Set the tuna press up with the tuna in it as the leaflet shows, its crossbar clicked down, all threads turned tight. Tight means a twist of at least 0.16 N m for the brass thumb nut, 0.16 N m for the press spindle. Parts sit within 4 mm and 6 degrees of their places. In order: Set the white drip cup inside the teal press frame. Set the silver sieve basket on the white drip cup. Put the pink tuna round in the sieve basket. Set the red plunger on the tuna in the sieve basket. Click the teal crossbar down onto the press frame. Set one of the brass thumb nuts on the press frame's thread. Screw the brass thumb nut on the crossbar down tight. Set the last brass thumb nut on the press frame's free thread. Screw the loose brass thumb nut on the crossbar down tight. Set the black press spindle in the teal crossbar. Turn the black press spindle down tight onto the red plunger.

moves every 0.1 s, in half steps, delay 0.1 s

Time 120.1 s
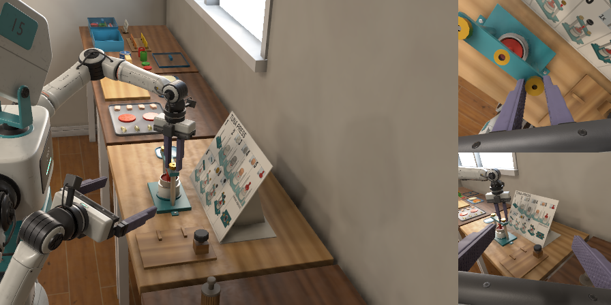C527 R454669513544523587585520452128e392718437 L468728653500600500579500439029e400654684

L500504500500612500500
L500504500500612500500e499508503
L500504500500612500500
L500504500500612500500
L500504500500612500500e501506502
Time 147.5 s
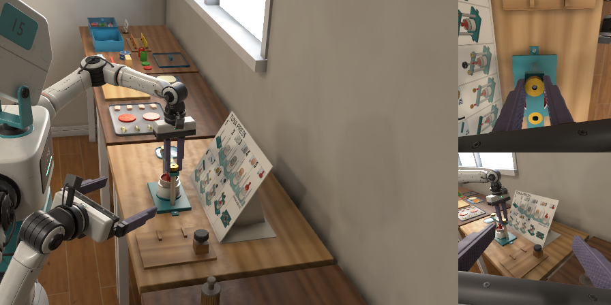C527 R454669513544523587585521452128e392718437 L468730653500600500402500478029e400660686

L500500500500600500500e500502500
L500500500500600500500
L500500500500588500500
L500500500500574500500
L499500498500560500500
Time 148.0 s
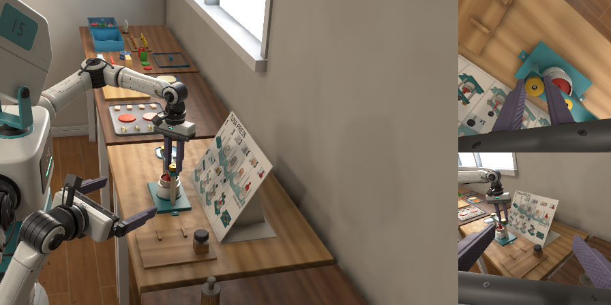C527 R454669513544523587585520452128e392718436 L468730653500600500418500557030e400661686

L499500498500546500500
L500500500500526500500
hold
hold
L500500500500502500514
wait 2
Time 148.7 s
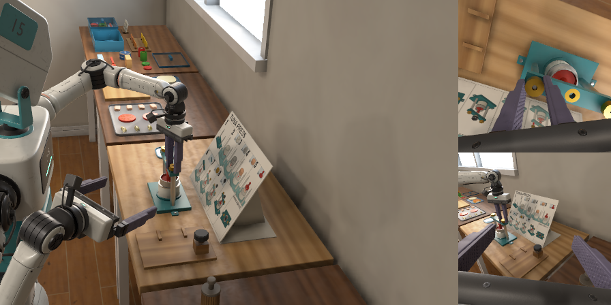C527 R454669513544523587585520452128e392718436 L468730653500600500432500573029e401662686

hold
hold
hold
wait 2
L499478498500498500500
L501456491500490500505e501476493
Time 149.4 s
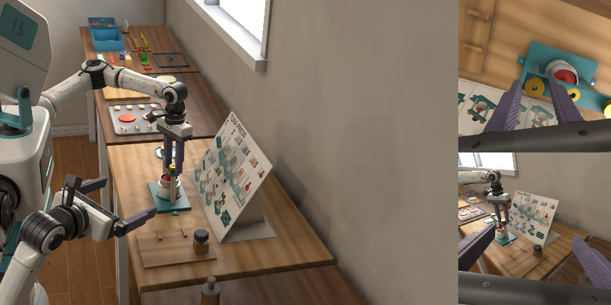C527 R454669513544523587585520452128e392718436 L468728653500600500432500573043e400662686

L504458468500462500500e513470484
L507474448500432500509
L515494436500418500500
L521508431500416500504
L529518428498414501500
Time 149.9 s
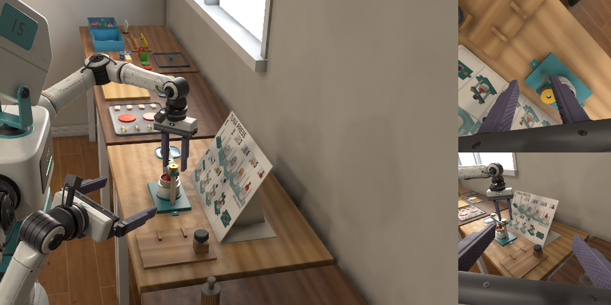C527 R454669513544523587585520452128e392718436 L471723639500600500403500522056e408656679

L532522426498414501504e549488452
L536526425500414500500
L538526424500414500504
L538528424499414498500
L539528426499414498504
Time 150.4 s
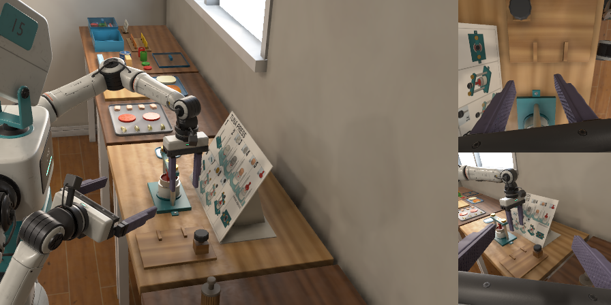C527 R454669513544523587585520452128e392718436 L481729618499600500417499444064e422655664

L539526426499414498500
L540526425500414500504
L541526427500416500500e537506422
L539526432499422498500
L532518446501438497500
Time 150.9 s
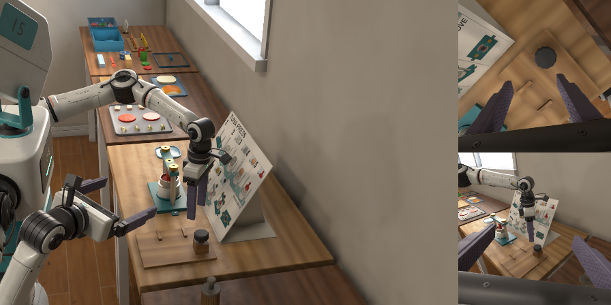C527 R454669513544523587585520452128e392718436 L492737598499600500481499402072e433657643

L521514461499456498500
L509506481499476498500
hold
hold
L500500500
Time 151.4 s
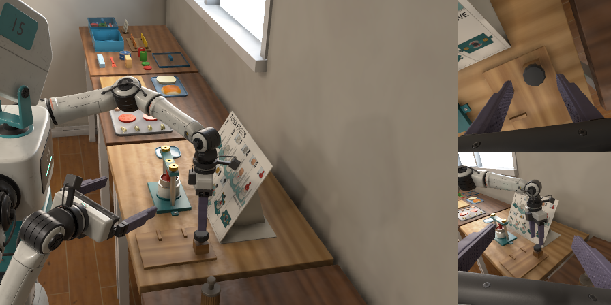C527 R454669513544523587585520452128e392718437 L494738593500600500503500400072e435658637

L502504499500502500489
L500522500
L498542501500500500485
L498548501
L500542500
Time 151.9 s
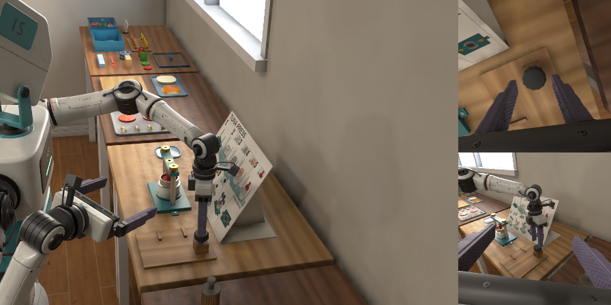C527 R454669513544523587585521452128e392718437 L494746593500600500502500400057e436662637

L500538500
L500534500
L500520500
L500506500
hold
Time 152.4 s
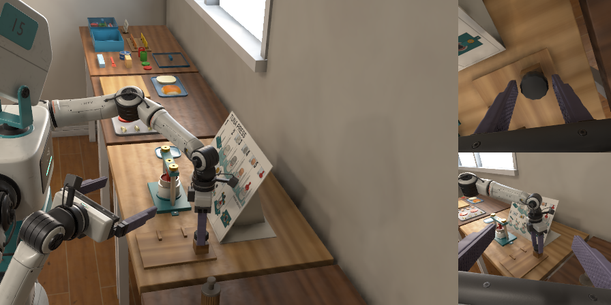C527 R454669513544523587585520452128e392718437 L494753593500600500502500400057e436666637

L500500500500500500460
L500500500500500500460
L500500500500500500460
L500498500500500500460
L500496500500500500490
L500478500500500500490
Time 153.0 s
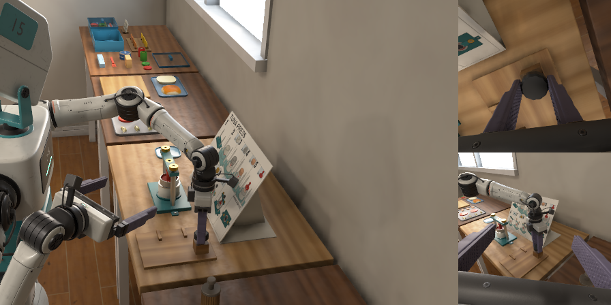C527 R454669513544523587585520452128e392718437 L494752593500600500502500400042e436666637

L500458500500500500490
L500450500
L500456500
L500474500
hold
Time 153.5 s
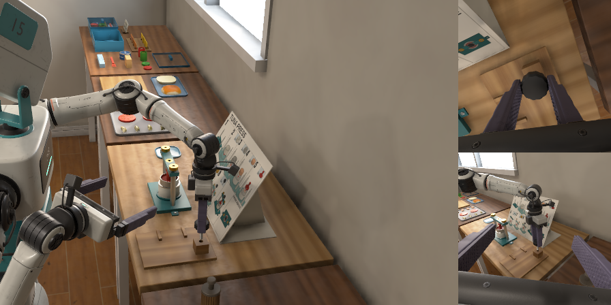C527 R454669513544523587585520452128e392718437 L494742593500600500502500400042e435660638

hold
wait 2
L494490518500482500500
L487478538500460500500
L479466560500442500500
L474458573501430502500e466456555
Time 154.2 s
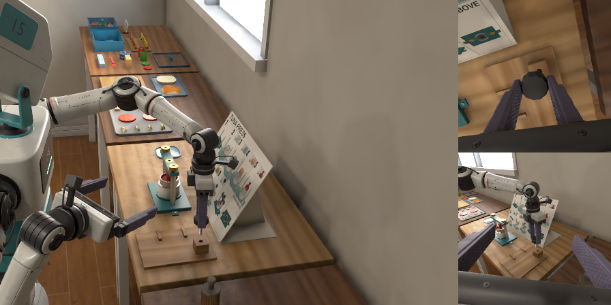C527 R454669513544523587585520452128e392718437 L492739598500600500522500403042e432656645

L473454581501424502500
L471452581501420502500
L471452581501418502500
L471454583500418500500
L471454583500418500500
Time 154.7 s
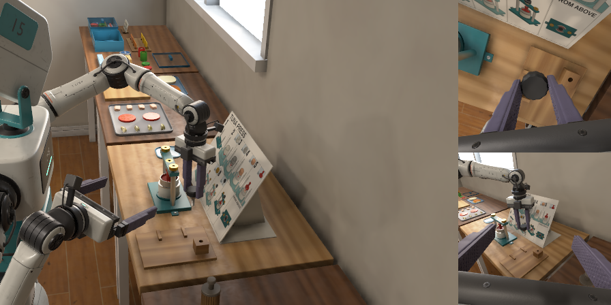C527 R454669513544523587585521452128e392718436 L485726621500600500583500444042e420645661

L471454581501418502500
L471454583501418502500e454488545
L473456582501420502500
L472460585501418502500e455502542
L472468585501418502500e456506540
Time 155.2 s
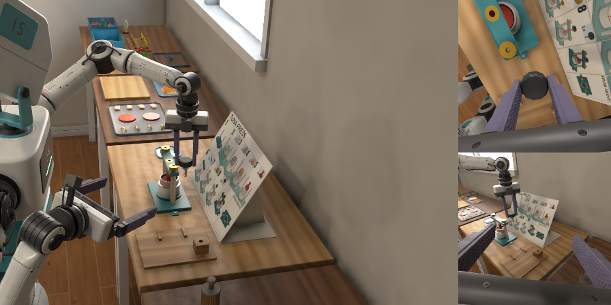C527 R454669513544523587585520452128e392718437 L477714643500600500598500518042e406642673

L471488581500422500500
L473504576500426500500
L477514559501440502500
L484516541501458502500
L491512521503478501500e490512513
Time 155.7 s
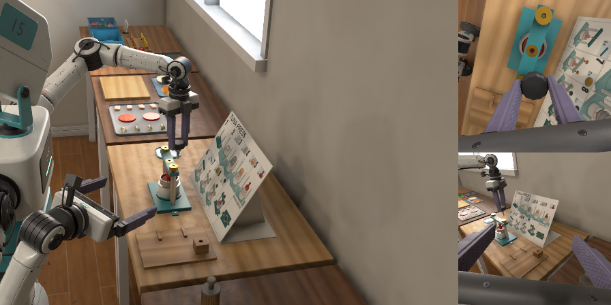C527 R454669513544523587585520452128e392718436 L470713663500600499567501575042e397644681

hold
hold
hold
hold
hold
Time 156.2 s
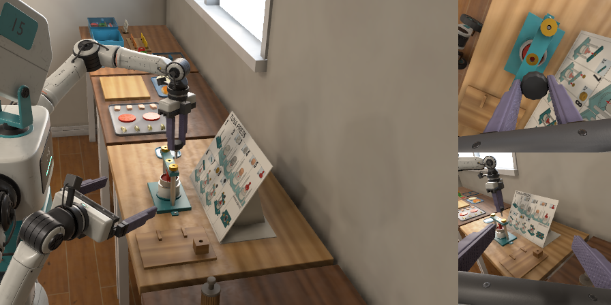C527 R454669513544523587585520452128e392718437 L469714665500600500562500578042e396645682

L485506511
L472514522
L471518523
L478518515e479528522
L490510508
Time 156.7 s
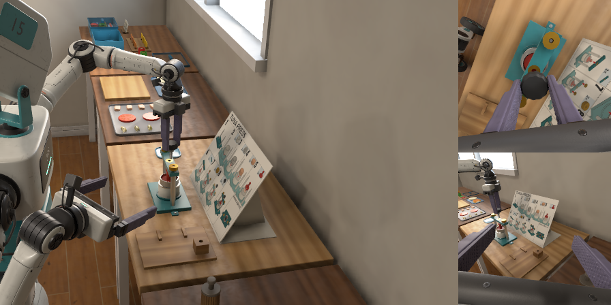C527 R454669513544523587585520452128e392718437 L464717669500600500562500578042e391649687

L497504503
hold
hold
L500502500
L500508500
L500510500
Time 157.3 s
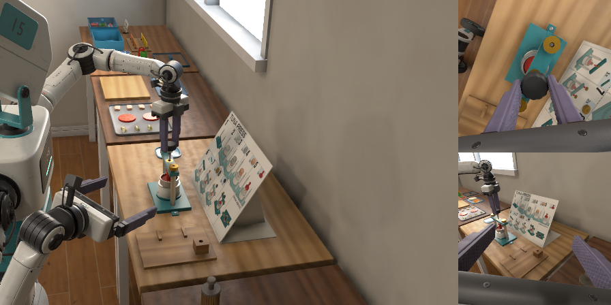C527 R454669513544523587585520452128e392718437 L463718669500600500562500578042e391651687

L499510498
L499512498
L500512500499500498500
L500510500
L500510500
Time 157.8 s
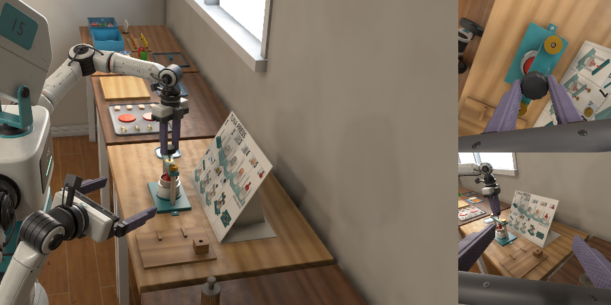C527 R454669513544523587585520452128e392718437 L463722669500600500562500578042e390652688

L500510500
hold
hold
L500504500500508500500
L500504500500546500500
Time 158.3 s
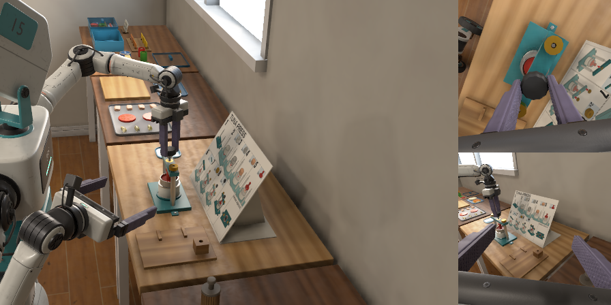C527 R454669513544523587585520452128e392718437 L463723669500600500563500578042e390652688

L500504500500588500500
L500504500500608500500
L500504500500612500500e503506501
L502504499500612500500
L502504499502612499500
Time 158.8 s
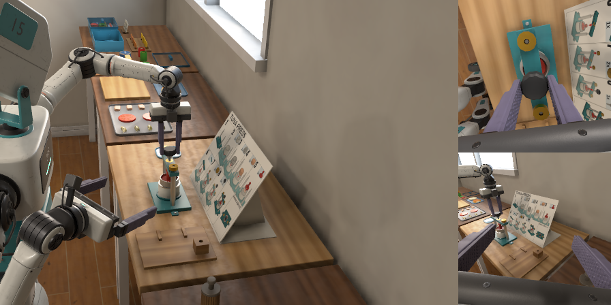C527 R454669513544523587585520452128e392718437 L463723669500600499600500504042e391654689

L502504499502612499500
L502504499500612500500e500502500
L502504499500612500500
L502504499499612498500
L502504499499612498500
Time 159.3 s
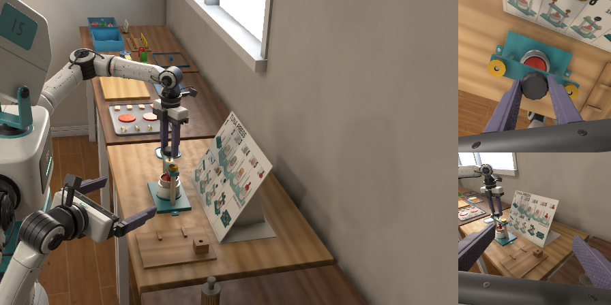C527 R454669513544523587585520452128e392718436 L463723669500600500554500416042e391656689

L502504499499612498500
L502504499499612498500e499504503
L502504499499612498500
L501504497499612498500
L501504497499612498500
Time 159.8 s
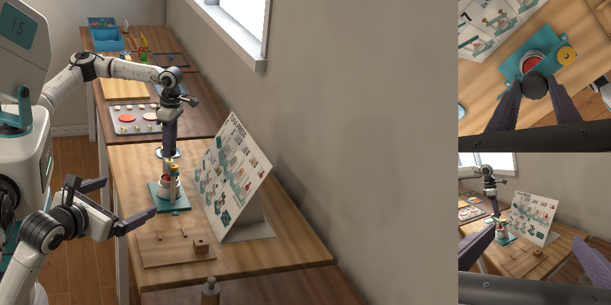C527 R454669513544523587585520452128e391718437 L463723669500600500454500411042e391658690

L501504497499612498500
L501504497499612498500e498502501
L501504497499612498500
L501502497500612500500
L501502497498612501500
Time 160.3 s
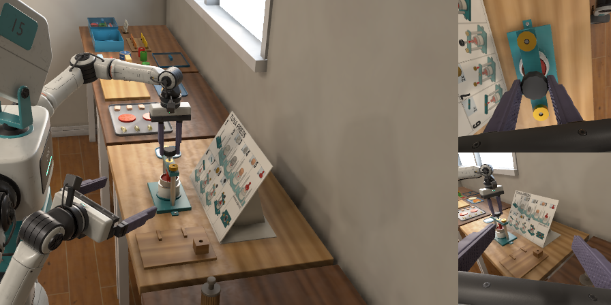C527 R454669513544523587585520452128e392718436 L463723669500600500400500495042e391660690

L501502497497612499500
L501502497500612500500e498500501
L501502497500612500500
L501502497498612501500
L501502497500604500510
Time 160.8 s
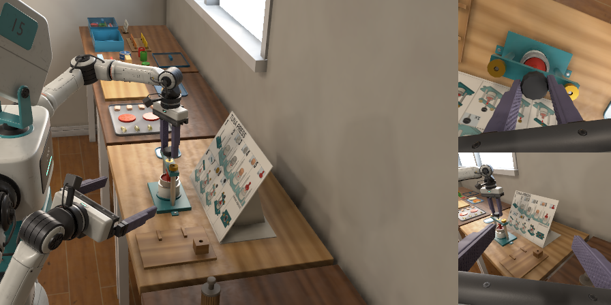C527 R454669513544523587585520452128e392718436 L463723669500600500446500584042e391661690

L499502498500564500500
L499502498498524501500
hold
hold
hold
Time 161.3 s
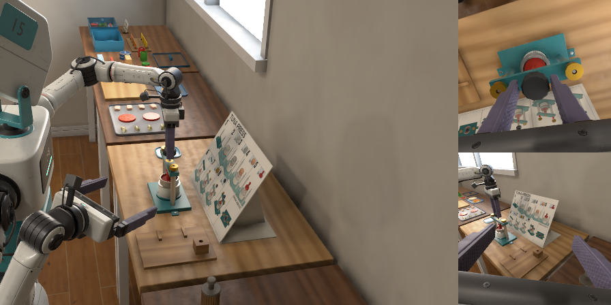C527 R454669513544523587585521452128e392718436 L463724669500600499484501599052e391662691

L501500502500452500500e499490498
L500500500500406500500
L502500499500390500500
L500500500500390500500
L500500500500390500500
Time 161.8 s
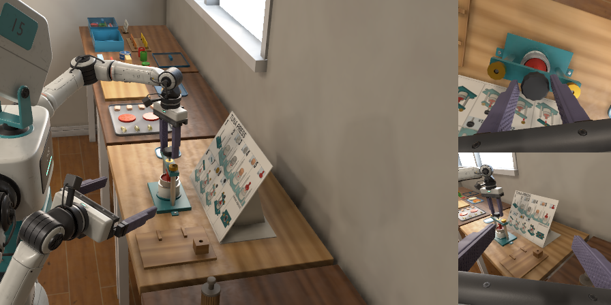C527 R454669513544523587585520452128e392718436 L463724669500600500420500560052e391661690

L500500500500390500500e499490498
L500500500500390500500
L500498500500390500500
L500500500498390501500
L500500500500390500500e499492498
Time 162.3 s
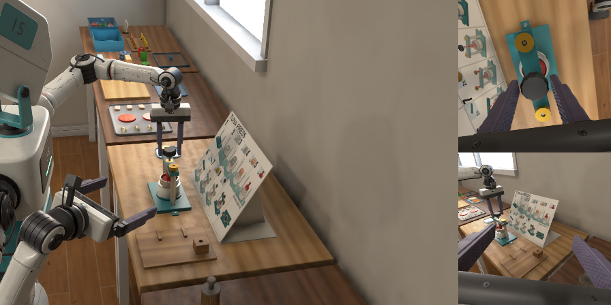C527 R454669513544523587585520452128e392718437 L463723669500600500408500461052e391660690

L500500500500390500500
L500500500500388500500
L500502500500388500500
L500502500500390500500e501492497
L500500500500390500500
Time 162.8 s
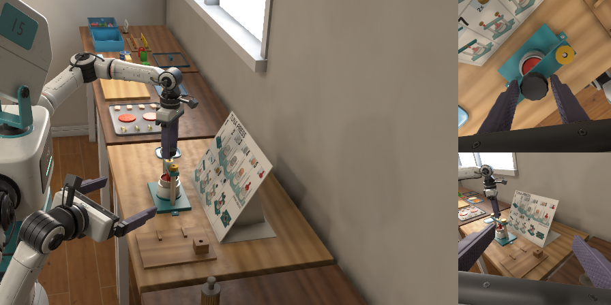C527 R454669513544523587585520452128e392718437 L463724669500600500488500401052e391658690

L500498500500390500500
L500500500500390500500e501492497
L500500500500390500500
L500498500500390500500
L500500500500390500500e501492497
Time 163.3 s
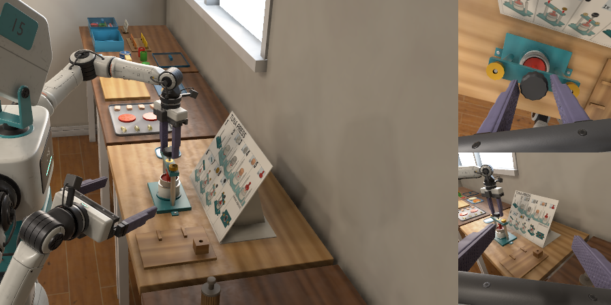C527 R454669513544523587585520452128e392718436 L463723669500600500580500440052e391656689

L500500500500390500500
L500500500500390500500
L500500500500388500500e498488496
L500500500500388500500
L500500500500390500500
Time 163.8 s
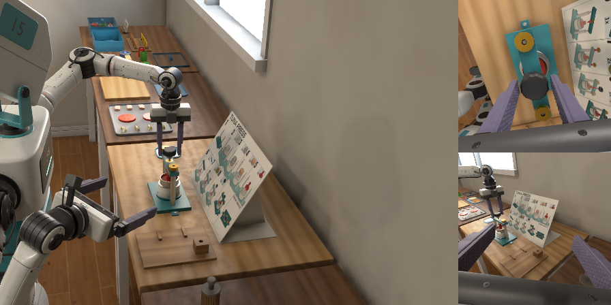C527 R454669513544523587585520452128e392718437 L463723669500600500592500540052e391654689

L500500500498398501500
L500500500500436500500
L500500500500478500500
hold
L500500500500500500484
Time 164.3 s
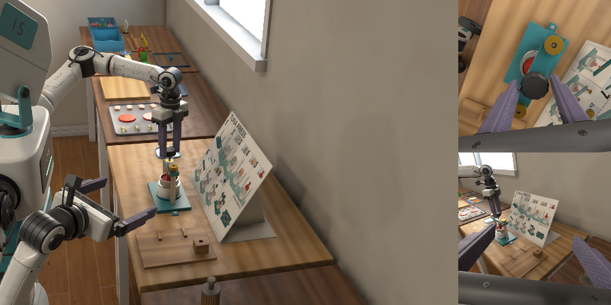C527 R454669513544523587585520452128e392718436 L463723669500600500562500578052e390653688

hold
hold
hold
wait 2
L500500500500508500500
L500500500500548500490e502498499
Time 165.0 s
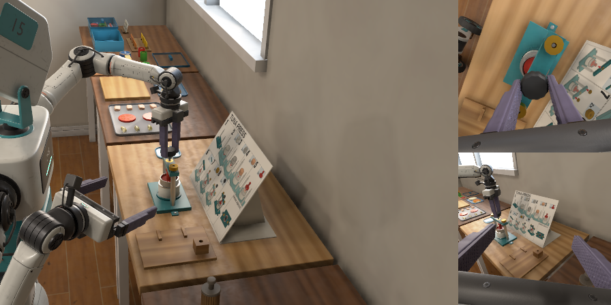C527 R454669513544523587585520452128e392718436 L463724669500600500563500578042e391653688

L500500500500588500500
L500500500500606500500
L500500500500610500500
L500500500500610500500e500502500
L500500500500610500500
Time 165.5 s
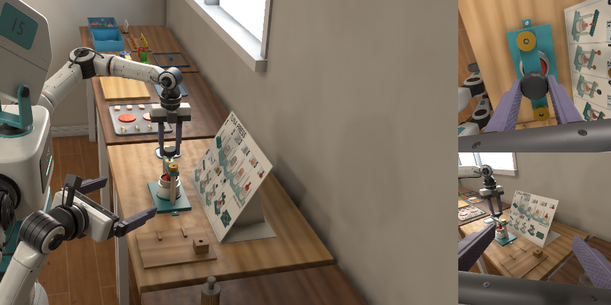C527 R454669513544523587585520452128e392718437 L463724669500600499600500504042e391655689

L500500500502612499500
L502500499500612500500
L502500499500610500500
L502500499499610498500e501506502
L502500499499610498500
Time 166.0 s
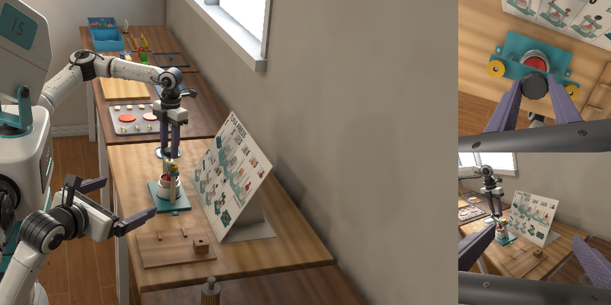C527 R454669513544523587585520452128e392718436 L463724669500600500553500415042e391657689

L502500499499610498500
L502500499499612498500e501506502
L502500499499612498500
L504500498499610498500
L503500497499610498500e500502500
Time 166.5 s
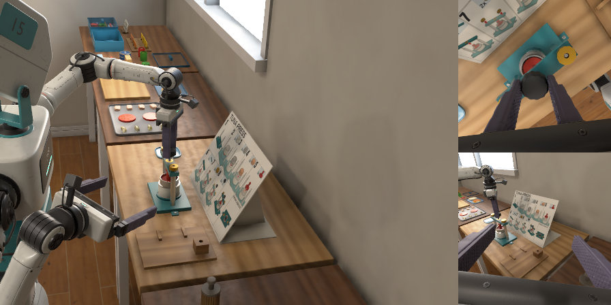C527 R454669513544523587585520452128e392718437 L463724669500600500453500412042e391659690

L503500497499610498500
L503500497499612498500
L501500497499612498500
L501500497499610498500e496500502
L501500497498610501500
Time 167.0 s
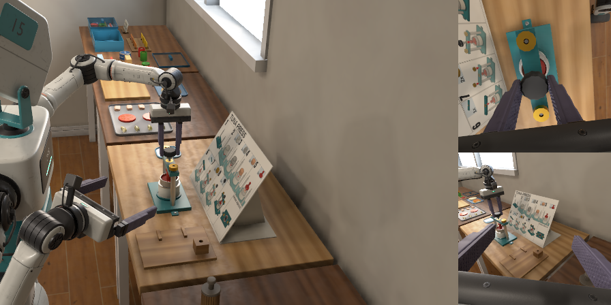C527 R454669513544523587585520452128e392718436 L463724669500600500400500496042e391660690

L500500496498612501500
L500500496497612499500
L500500496498610501500
L498500496500610500500e498500501
L499500498498604501510
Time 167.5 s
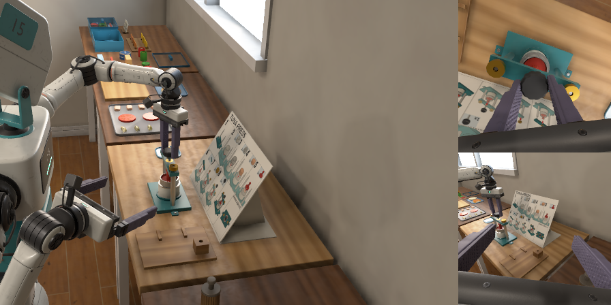C527 R454669513544523587585520452128e392718436 L463724669500600500446500584042e391661690

L499500498498566501500
hold
hold
L499500498
hold
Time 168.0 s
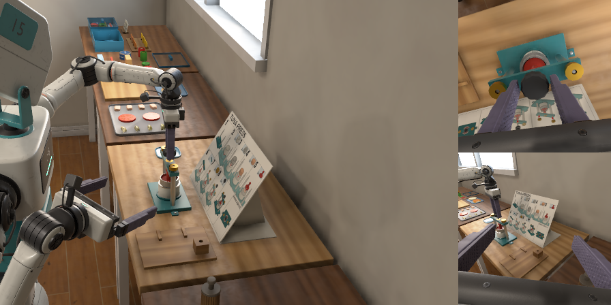C527 R454669513544523587585520452128e392718436 L463724669500600500483500599052e391662690

L500500500500500500500
hold
L500500500
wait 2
L500500500500454500500
L500500500500406500500
L500500500500390500500
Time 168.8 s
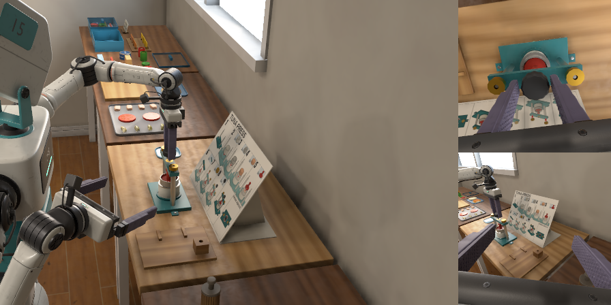C527 R454669513544523587585520452128e392718436 L463724669500600500451500587052e391662690

L500500500500390500500e499490498
L500500500500390500500
L500500500500390500500
L500502500498390501500
L500500500498390501500e499492498
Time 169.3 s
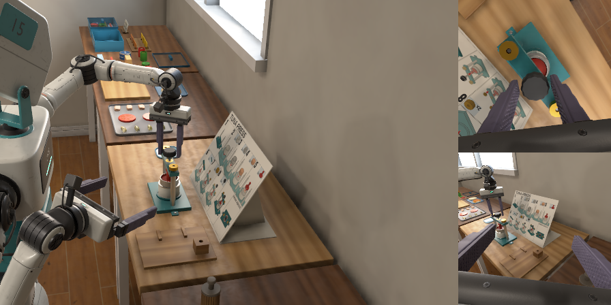C527 R454669513544523587585520452128e392718436 L463724669500600500400500501052e391661690

L500500500500390500500
L500498500500390500500
L500500500500390500500
L500500500500388500500e497492499
L500500500500388500500
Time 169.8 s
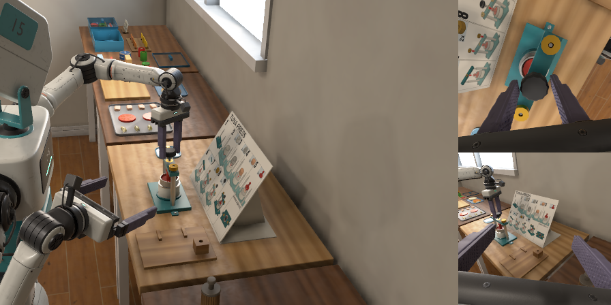C527 R454669513544523587585520452128e392718436 L463724669500600500449500414052e391659690

L500500500500390500500
L500500500500390500500
L500500500500390500500e501490497
L500500500500390500500
L500500500500390500500
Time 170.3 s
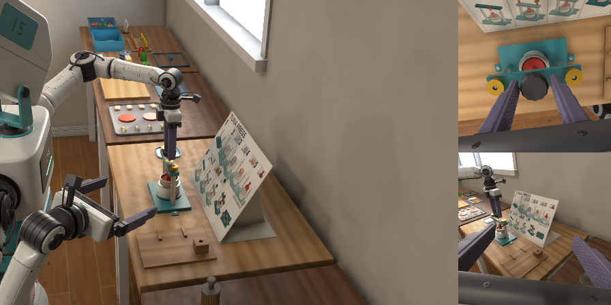C527 R454669513544523587585520452128e392718437 L463724669500600500549500413052e391657690

L500500500500390500500e498488496
L500500500500390500500
L500500500500390500500
L500500500500390500500
L500500500498390501500
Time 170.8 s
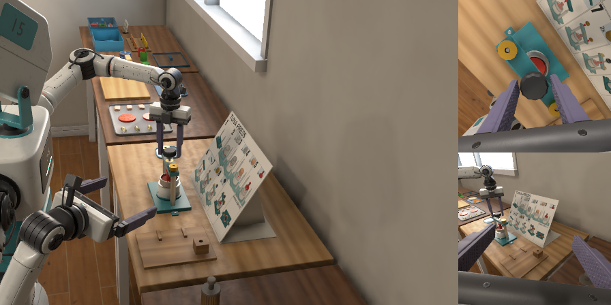C527 R454669513544523587585521452128e392718436 L463724669501600500600499498052e391655689

L500500500498390501500e500488496
L500500500501388502500
L500498500501396502500
L500500500500436500500
L500500500500478500500
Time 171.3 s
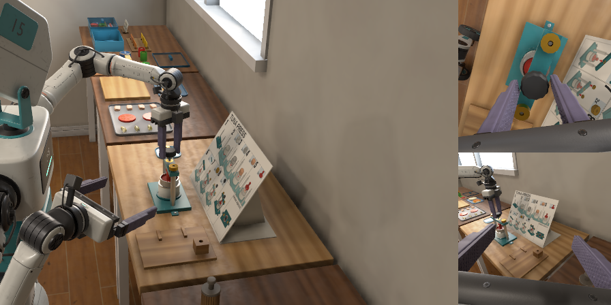C527 R454669513544523587585520452128e392718436 L463724669500600500563500577052e391653688

hold
L500500500500500500484
hold
hold
hold
hold
